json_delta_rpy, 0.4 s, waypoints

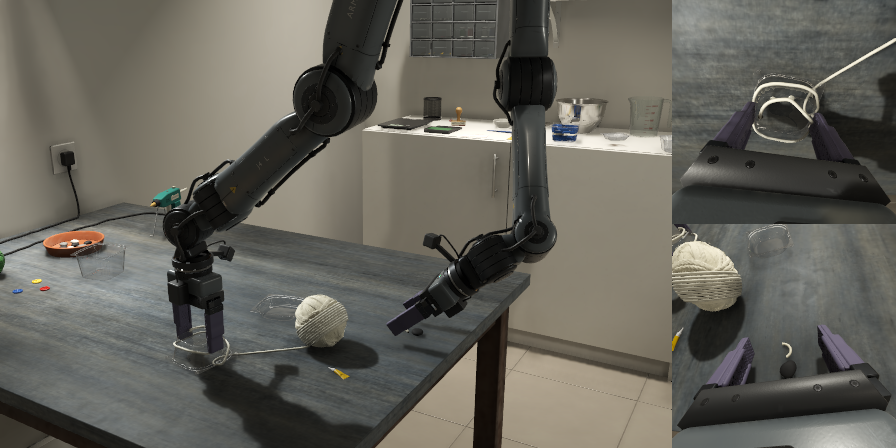R 176 -35 33, 76 12 -64, 16 -99 0, 88. L 439 237 39, -1 0 -100, -99 17 1, 76. Base. Camera -388 1091 592, 51 -81 -29, -85 -53 -2

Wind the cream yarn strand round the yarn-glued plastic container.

{"right": {"position": {"x": -0.1, "y": -0.3, "z": 0.0}}, "left": {"position": {"x": 9.1, "y": 3.5, "z": -1.1}, "rotation": {"roll": 0.0, "pitch": -0.4, "yaw": 35.9}, "grip": 0.77}}
